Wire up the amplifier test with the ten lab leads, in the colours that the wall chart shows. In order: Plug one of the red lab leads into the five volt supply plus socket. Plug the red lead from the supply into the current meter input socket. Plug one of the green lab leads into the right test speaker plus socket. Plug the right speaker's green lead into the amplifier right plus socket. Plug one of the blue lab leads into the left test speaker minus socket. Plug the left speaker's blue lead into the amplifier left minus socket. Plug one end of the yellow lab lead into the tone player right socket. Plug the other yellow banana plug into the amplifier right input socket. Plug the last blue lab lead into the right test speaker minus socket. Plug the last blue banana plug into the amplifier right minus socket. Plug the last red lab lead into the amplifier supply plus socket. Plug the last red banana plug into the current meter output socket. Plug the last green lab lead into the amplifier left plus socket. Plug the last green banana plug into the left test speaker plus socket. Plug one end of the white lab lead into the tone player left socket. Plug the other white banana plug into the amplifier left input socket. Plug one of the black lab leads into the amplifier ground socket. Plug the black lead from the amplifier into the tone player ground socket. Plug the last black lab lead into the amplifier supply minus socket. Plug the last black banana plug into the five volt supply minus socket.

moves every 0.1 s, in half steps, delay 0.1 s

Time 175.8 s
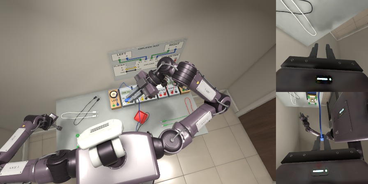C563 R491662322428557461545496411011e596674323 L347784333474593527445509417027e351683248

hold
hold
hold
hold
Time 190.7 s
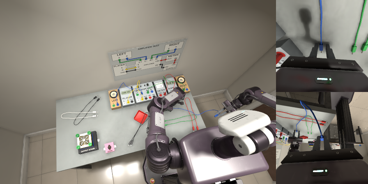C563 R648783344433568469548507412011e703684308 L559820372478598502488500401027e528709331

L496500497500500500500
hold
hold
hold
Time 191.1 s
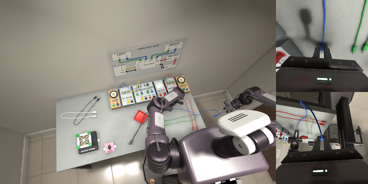C563 R648783344433568469548507412011e703684308 L559820372479598502489500401011e528709331

R496496499504500501500 L497498495
R493492507508496503500 L496492497
R487490516518492505500 L492480501504498501500
R482486528528488504500 L489468504510496498500
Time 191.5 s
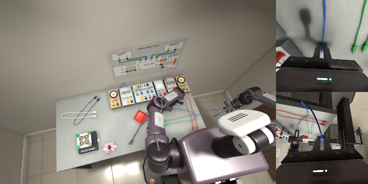C563 R648783344433568470548508413011e704684308 L559820372479598502489500401011e527709331

R472480540540486502500 L484456510521486493500
R463474557552484502500 L479444517534472487500
R455468568561482499500 L470434524542462478500
R452464578565480496500 L465426529547456469500
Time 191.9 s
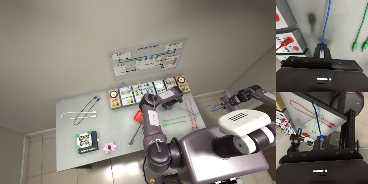C563 R643780352434572480556530423011e704682305 L556813374481597513497512401011e513703333

R449460583566478492500 L460422534548454461500
R448460587565476487500 L456422538547452455500
R448458591565476484500 L449420541546448452500
R445456595568476478500 L443416544546446450500
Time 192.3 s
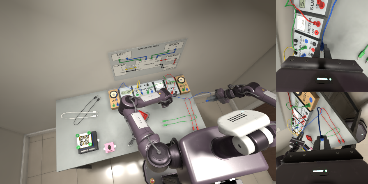C563 R632771373440579511571559461011e705681305 L547794383499589546543542420011e485696326

R445454597567476474500e485508544 L438412547546446448500
R443452597566476467500e478508555 L436410547547446446500
R445452595564478463500e470508562 L437412545547450444500
R448458589559480460500 L441414542545456444500
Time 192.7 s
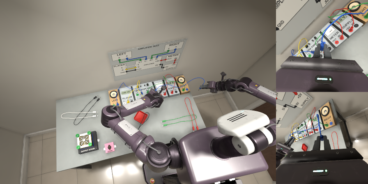C563 R620761395452578540586551506011e701683314 L534775394504567574585536462011e466693310

R453460582550482461500 L450420535542468450500
R459464571544486462500 L461428531541480458500
R472470554535492469500 L470440522537490469500
R480480535526496478500 L480456513530500486500
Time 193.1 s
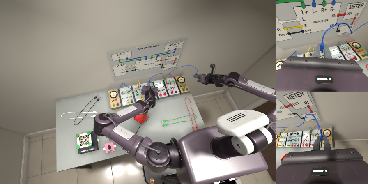C563 R610752414467569564593515532011e694685327 L523757402504539592600506494011e459693301

R489486523516500486500 L491472507521504497500
R492492511 L497484504514502500500
L500492500
L502496498502502500500
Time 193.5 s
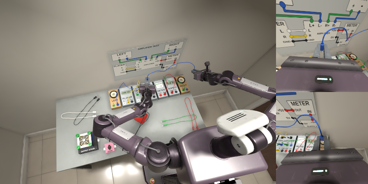C563 R606749421474564572594500534011e690686332 L519750405506523597600500494011e459695300

hold
hold
hold
hold
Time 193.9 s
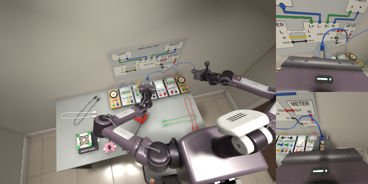C563 R606749421474564572594500534011e690686332 L520749405506522597600500493011e459695300

L502500498
R502500498
hold
R500498498
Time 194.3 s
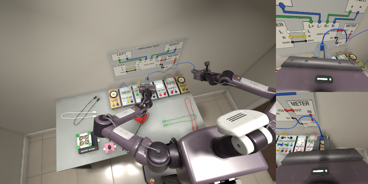C563 R606749421474564572594500534011e690686332 L520750405506523597600500493011e459695300

hold
hold
R496504514 L499500508
R491510533 L497500520
R485520558 L495500536500498500500e513498522
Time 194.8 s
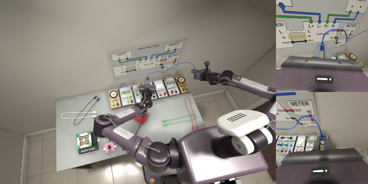C563 R606750422474564572594500534011e689686333 L520750405506522597600500493011e459695301

R480530578 L493502549e518498529
R478542590 L492510570e527506536
R482552582 L494520582500498500500e541516549
R499560522 L501538571500496500500
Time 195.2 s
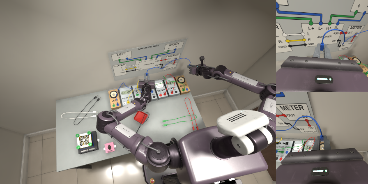C563 R603757439474565572594500534011e679690342 L519751417506522597600500494011e463695306

R519562454 L513550550500496500500
R532552408 L520552515500496500500
R535542388e549504459 L525548483
R531546387 L527550466502498500500
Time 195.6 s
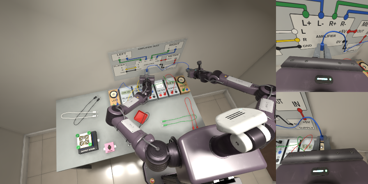C563 R604769437474565572594500534011e680694340 L520760430503522597600500497011e473702315

R526554395 L527554457502496500500
R520568418500502500500 L528554450
R514578446 L531552444500498500500
R506576477 L526542449500498500500
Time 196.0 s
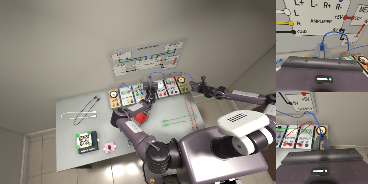C563 R611782412474564572594500533011e688696331 L527773421501522598600500499011e478710315

R498564502 L520528459500498500500e516516502
R494546513 L513518470
R494528513 L507508481
R497514510 L504504488
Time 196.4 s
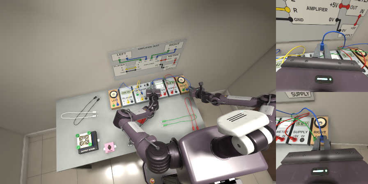C563 R611797411474564572594500533011e684703333 L532780412500522598600500500011e481714315

R497506504 L501500492
R500502500
hold
hold
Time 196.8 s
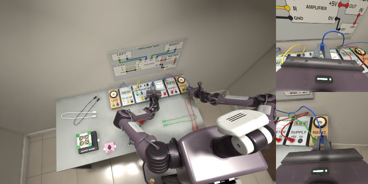C563 R611800412474564572594500533011e682705334 L532781410500522598600500500011e481715315

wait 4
R498496498
hold
hold
hold
R498506498
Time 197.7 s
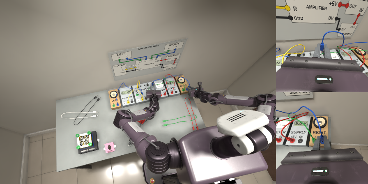C563 R611799412474564572594500533011e682705334 L532781410500522598600500500011e481715315

R498512498
R498512498
R500510498
R500510498
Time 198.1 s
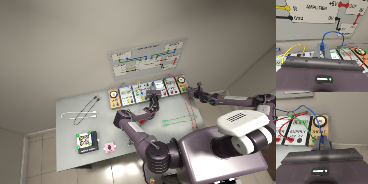C563 R611802413474564572594500533011e681706335 L532781410500522598600500500011e481715315

R498510498
R498512498e486504510
R498514498
R498512498
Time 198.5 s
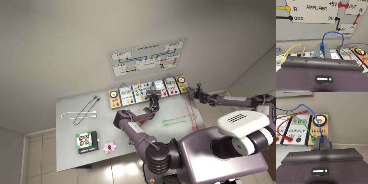C563 R611803412474563573594500533011e680707335 L532781410500522598600500500011e481715315

hold
hold
R498516498
R498526498
